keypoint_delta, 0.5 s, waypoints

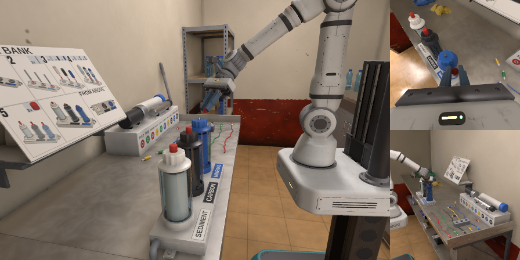R 33 165 785, -54 67 -51, -68 1 73, 17. Base. Camera 413, -1 30 95, 100 3 0

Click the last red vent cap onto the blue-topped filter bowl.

R467455446507499497526500469 B500500500
